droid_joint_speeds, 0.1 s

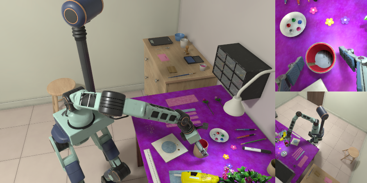R joints 1 59 54 96 -70 27 -156, 525 428 810, 24 44 -87, 88 -48 -1, 100. Torso joints 290. Camera 909 -296 1776, -62 49 -61, 64 77 -3

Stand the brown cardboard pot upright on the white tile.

[-0.04, -0.04, -0.05, 0.02, -0.04, -0.02, 0.06, 0.28, 0.000]
